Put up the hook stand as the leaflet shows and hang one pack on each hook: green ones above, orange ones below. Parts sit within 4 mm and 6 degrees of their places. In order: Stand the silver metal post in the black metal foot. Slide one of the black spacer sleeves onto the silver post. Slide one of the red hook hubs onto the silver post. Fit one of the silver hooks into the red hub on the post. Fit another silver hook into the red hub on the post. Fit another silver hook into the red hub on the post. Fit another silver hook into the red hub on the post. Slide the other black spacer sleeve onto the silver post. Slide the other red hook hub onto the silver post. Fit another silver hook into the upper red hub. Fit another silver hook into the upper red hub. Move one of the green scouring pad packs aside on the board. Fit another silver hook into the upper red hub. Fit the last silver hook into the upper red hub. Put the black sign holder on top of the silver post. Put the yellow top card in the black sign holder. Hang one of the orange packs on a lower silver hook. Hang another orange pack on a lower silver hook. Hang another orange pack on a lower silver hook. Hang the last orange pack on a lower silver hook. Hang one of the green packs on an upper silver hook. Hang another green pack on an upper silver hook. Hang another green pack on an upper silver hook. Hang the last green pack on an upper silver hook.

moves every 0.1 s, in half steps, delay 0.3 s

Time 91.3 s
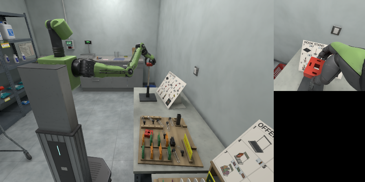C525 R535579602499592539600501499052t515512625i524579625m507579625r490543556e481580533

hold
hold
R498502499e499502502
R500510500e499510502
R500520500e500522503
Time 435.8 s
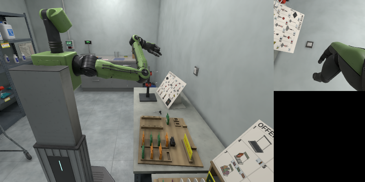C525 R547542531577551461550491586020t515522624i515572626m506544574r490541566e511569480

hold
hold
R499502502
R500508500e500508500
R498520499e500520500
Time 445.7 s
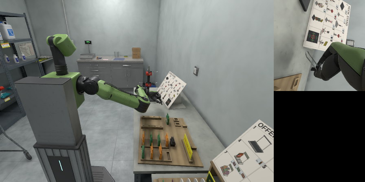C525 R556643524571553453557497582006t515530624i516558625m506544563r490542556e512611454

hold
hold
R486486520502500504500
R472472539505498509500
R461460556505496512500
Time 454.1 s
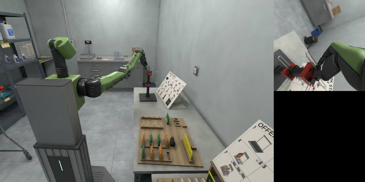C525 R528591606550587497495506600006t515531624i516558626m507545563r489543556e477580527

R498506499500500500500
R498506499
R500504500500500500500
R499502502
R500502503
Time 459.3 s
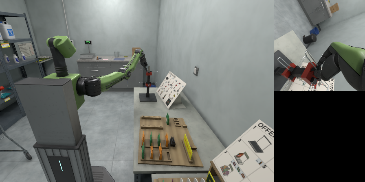C525 R528593606549587497499504600006t515531624i516558626m507545563r489543556e477581527

R498498499
hold
hold
R501498498501500498500
R501496498503500497500
R503498500503500497500
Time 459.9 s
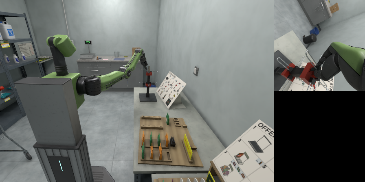C525 R528591606548587496499505600006t515531624i516558626m507545563r489543556e477580527

hold
hold
hold
R500504497500502500500
R498506496
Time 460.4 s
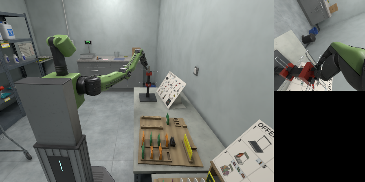C525 R529591606550587498499503600006t515531624i516558626m507545563r489543556e477581527

R500506497497500500500
R498504499
R499502502500500500500
R499500504501500498500
R498500506
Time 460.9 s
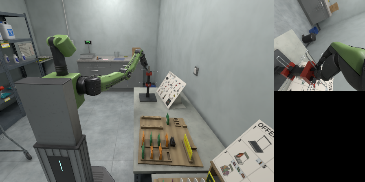C525 R529592606550587496500504600006t515531624i516558626m507545563r489543556e477582527

R498502506501500498500
R499502504
R499500504
R499500502
R500500497
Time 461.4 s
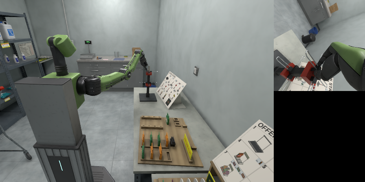C525 R528593607550586498499503600006t515531624i516558626m507545563r489543556e477583527

R501502496
R501504496499502502500
hold
hold
hold
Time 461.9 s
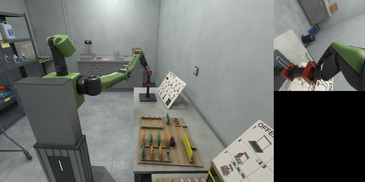C525 R529593606551586497500503600006t515531624i516558626m507545563r489543556e477583527

R500504500
R500512500e500510500
R500520500e500518500
R500518500
hold
hold
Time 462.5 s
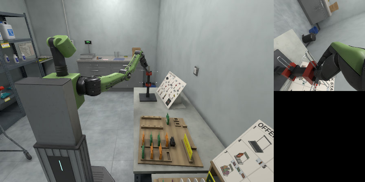C525 R529595606550587497500504600006t515531624i516558626m507545563r489543556e477584527

hold
hold
Rt501511497i502488496
Rt501504499i501496499
Rt500499500i500501500
Rt500498500i500502500
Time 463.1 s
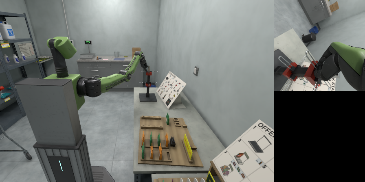C525 R529597606550587496500504600007t515531624i516558626m507545563r489543556e477586527

Rt500497500i499503500
Rt500496500i499504500
Rt500493500i499512499m500500503r500498504
Rt500495500i500510499m500498507r500499505
Rt500498500i500507500m500497506r500499505
Ri500501500m500500506r501499505
Rm500500505r501499504
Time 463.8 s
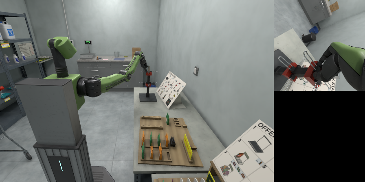C525 R529597606550587496500504600015t515525624i515564626m507545563r489543557e477586527

Ri500499500m500500505r501499504
R498498499m500500502
R496492499500498500500m500500501
R490484499
R484474500502498501500
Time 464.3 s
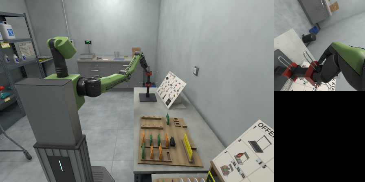C525 R529597606550587496500504600019t515523624i515571625m507543573r490541564e477586527

R482468500503498503500
R479462500503498503500
R476460501504496501500
R477468502
R483476501502498501500
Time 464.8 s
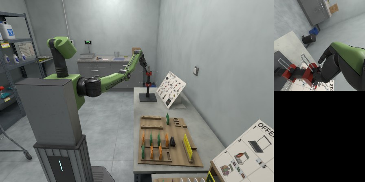C525 R526592606549587498499503600019t515523624i515571625m507543574r490541566e476584528

R492486501
hold
R500500500500500500500
hold
hold
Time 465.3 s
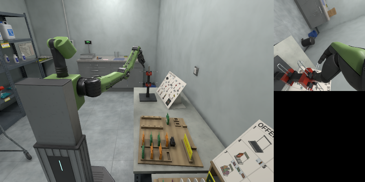C525 R521584607548587501497501600019t515523624i515571625m507543574r490541566e474581529

R500492500
R500476500e500476500
R500458500e500458500
R500448500e500448500
R498448499e500450500
R500454500e500454500
R499464502e500462500
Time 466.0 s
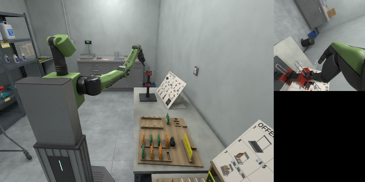C525 R521580607548588501497500600019t515523624i515571625m507543574r490541566e474576529

R499484502
hold
R500502500
hold
hold
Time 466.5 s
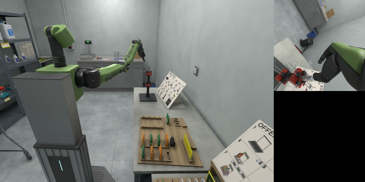C525 R521569607548587501497500600019t515523624i515571625m507543574r490541566e474566529

hold
B496500494
B488500481
R502498494 B478501465
B469501452
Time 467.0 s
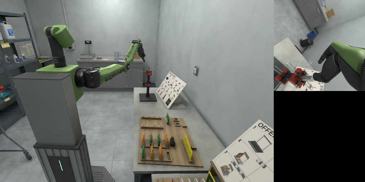C525 R521569607548587501497501600019t515523624i515571625m507543574r490541566e474566529

R506492487 B462502442
B457503433
B455503429
R497498500 B454503430
B456503432
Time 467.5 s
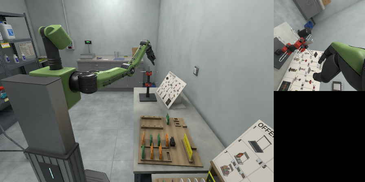C525 R546569567548587493514501599019t515523624i515571625m507543574r490541566e485566503

B459502437
B466502448
B474501460
R499504507 B484501475
R498506512 B493500490
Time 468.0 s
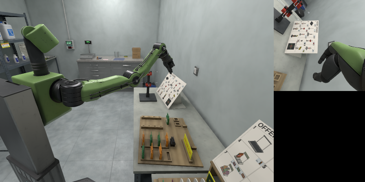C525 R569569500545588481538500593019t515523624i515571625m507543574r490541566e494566453

R498504512
hold
hold
hold
hold
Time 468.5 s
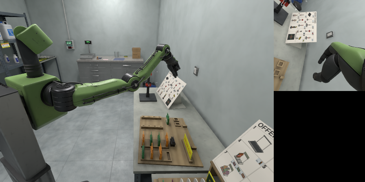C525 R572569485543588479543501590019t515523624i515571625m507543574r490541566e494566437

hold
hold
hold
hold
R512518489501506498500t500495500i500505500
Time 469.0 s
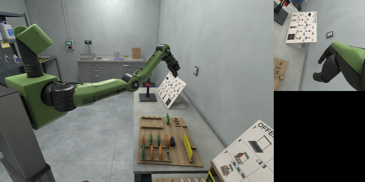C525 R572569484543588479544501590019t515523624i515571625m507543574r490541566e494566437

R528540476501512498500t500487500i500513500
R542562462501518498500t500484500i500516500
R548570452503522497500
R550572443504522495500
R549568439502522494500
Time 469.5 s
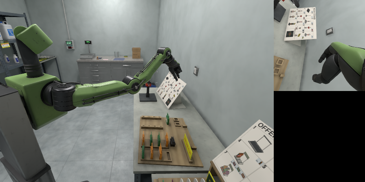C525 R576575481543587477549499587031t515515624i515579625m507543574r490541566e495569435

R546566436502522494500
R545562434502522491500
R545558428502520491500
R543556424501520490500
R541554420500520487500
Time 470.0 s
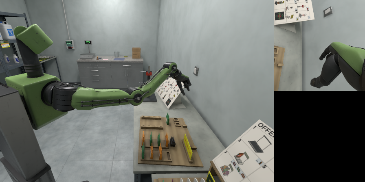C525 R589594464541586470566495575044t515506624i515587625m507543574r490541566e499582425

R540550418502518486500
R539544416500516484500
R536538413500516484500
R530532411500514482500
R527524408498512480500
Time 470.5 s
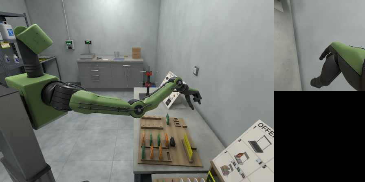C525 R600608443544582464577486562044t515506624i515587625m507543574r490541566e502593411

R526518407498510477500
R524510406499506476500
R524502403496502473500
R523492401496496471500
R517482418495488472500
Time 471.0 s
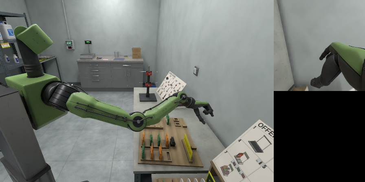C525 R609615418554573458580472553044t515506624i515587625m507543574r490541566e502600392

R507474438495480475500
R499474467494472482500
R490480494493468489500
R482492516493466496500
R476500529493466502500
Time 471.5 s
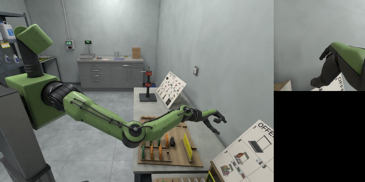C525 R614610397575555462564456562044t515506624i515587625m507543574r490541566e499596365

R469508537494466508500
R465516541493468512500
R461526543493470515500
R457532545492470519500
R453538544492472522500
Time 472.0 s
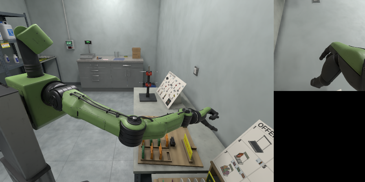C525 R608609404583553484541460582044t515506624i515587625m507543574r490541566e499580352

R447544544491474524500
R445548540489476525500
R444550536491478526500
R442552532490480528500
R437556528488480529500
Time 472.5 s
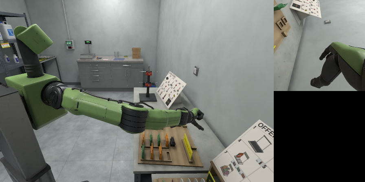C525 R596620417574567500524473593044t515506624i515587625m507543574r490541566e500567353

R435558524488482529500
R432558519488484529500
R430558515487486531500
R433556512486488530500
R445544506488492524500
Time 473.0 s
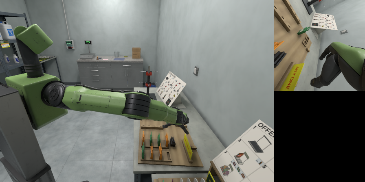C525 R579636425554584504512488599044t515506624i515587625m507543574r490541566e503559360

R461530503491494516500
R480514502
R493502499499500504500
R500498500
R500498500500500500500
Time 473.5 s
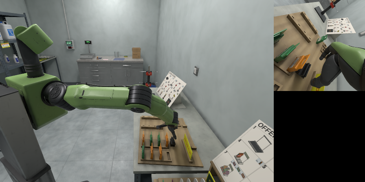C525 R564649427535594499505499600044t515506624i515587625m507543574r490541566e505556368

R502498501
R504492501500498500500
R507488504500496500500
R505490504
hold
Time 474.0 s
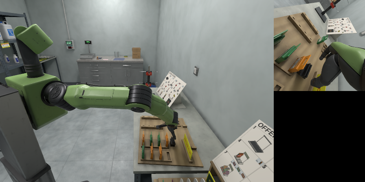C525 R564648427534594499505499600044t515506624i515587625m507543574r490541566e505556368

hold
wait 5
R500504500
R500518500e500518500
R500534500e500534500
R502548501e500542500
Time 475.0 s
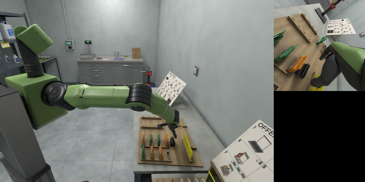C525 R564647427534594500503499600044t515506624i515587625m507543574r490541566e505555369

R502554501e502544501
R500552503e500546500
R500546503e500544500
R503532503e500538500
R503516503
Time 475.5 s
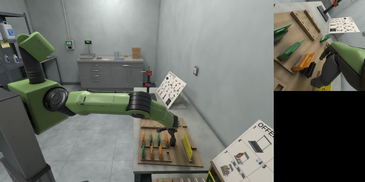C525 R564656427534594499504500600044t515506624i515587625m507543574r490541566e505564369

hold
hold
hold
R498500499
Rt500506500i500496500
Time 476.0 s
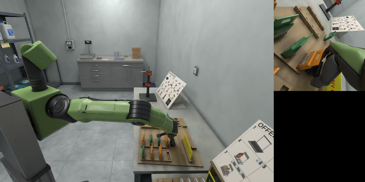C525 R565664428534594500503499600044t515506624i515587625m507543574r490541566e505572369

Rt500507500i500495500
Rt500507500i500495500
Rt500504500i500495500
Rt500503500i500495500
Rt500503500i500495500
Rt500503500i500495500
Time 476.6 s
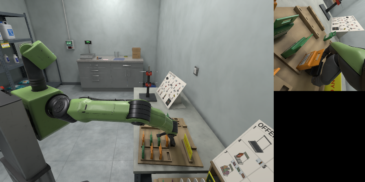C525 R564663427534594500503499600036t515512624i515583625m507543574r490541566e505572369

Rt500504500i500495500
hold
Rt501513498i501487498m500500498r500500498
Rt502522496i502479495m500500497r500500497
Rt502523496i503478495m500500497
Rt502524495i503476494m500500497r500500497
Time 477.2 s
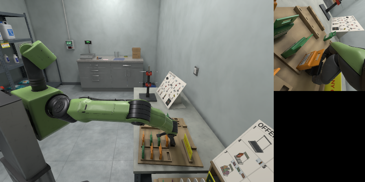C525 R564663427534594500503499600029t515516624i515576626m507543573r490541565e505572369

Ri503477495m500500497r500500497
Rt502524495m500500497
Rm500500497r499500497
hold
R498498499m500500497r500501497
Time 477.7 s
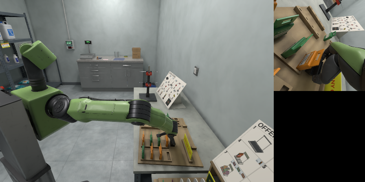C525 R564664427534594500503499600028t515517624i515576625m507543568r491541561e505572369

R498488499e498488499
R500472500e500472500
R499458502m500501498r500501499e500462500
R497452500e500456500
R498454499498500499500e498456499
R498464499e500464500
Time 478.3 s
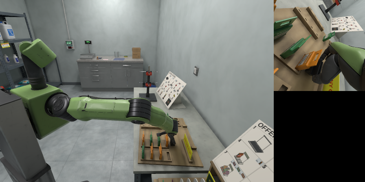C525 R565661427534594500503499600028t515517624i515575625m507543565r490542557e505569369

R498482499
R500496500500500500500
hold
hold
hold
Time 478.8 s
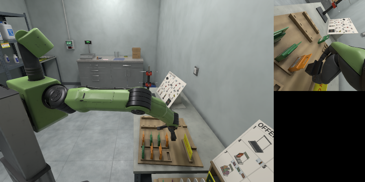C525 R564651427535594499503500600028t515517624i515575625m507544563r490542556e505559369

R517484501505502491500
R540466499509506484500
R559448495512510476500
R569438493513512472500
R571432489513514469500
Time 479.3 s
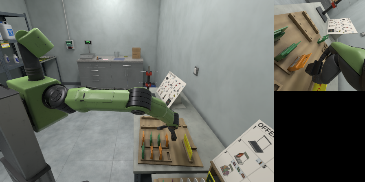C525 R566650427537593500504498600028t515517624i515575625m507544563r490542556e505559368

R568430487513514469500
R568428481514516468500
R565428476513518469500
R564428467512520471500
R562430461513522472500
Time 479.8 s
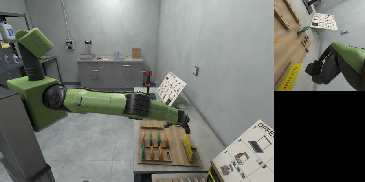C525 R584632425559580505513485598028t515517624i515575625m507545563r490542556e503561361

R557434457512524473500
R551436454511526475500
R550440450509528476500
R545446446510528479500
R542452444511530481500
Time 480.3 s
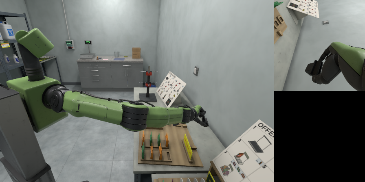C525 R602613415579562499525469592028t515517624i516575625m507545563r490542556e501567355

R536456441511532483500
R532466440510534488500
R526472444511534491500
R521484447509534495500
R519494453510534501500
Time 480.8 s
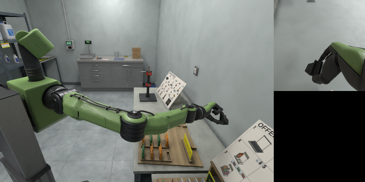C525 R614598399586548482542455579028t515517624i516575625m507545563r490542556e500576353

R514504462512534505500
R509510476512532510500
R505514494511530517500
R498518512512526523500
R490516534512518526500
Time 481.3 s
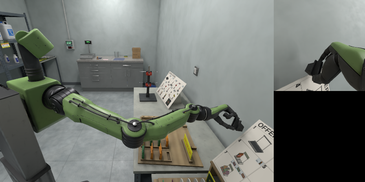C525 R619596385578549460563447557028t515517624i516575625m507545563r490542556e500588357

R485512552511512530500
R477504574511504533500
R471494591510498532500
R467484598508492530500
R466476597508488528500
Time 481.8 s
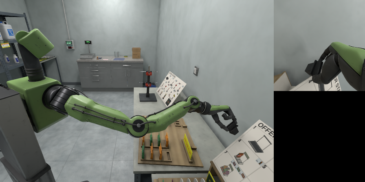C525 R617602390555569453584458536028t515517624i516575625m507545563r490542556e504595378

R466468594506484524500
R465460588505482522500
R463452584505480519500
R462446583504480517500t503524495r500501499
R457438579504478517500
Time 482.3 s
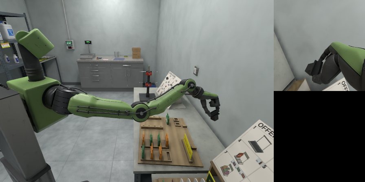C525 R609598416537585462589479541028t515517624i516575625m507545563r490542556e506588399

R454434574503478515500
R452430567501476511500
R452428564502476510500
R450424560501476508500
R448422556502474507500
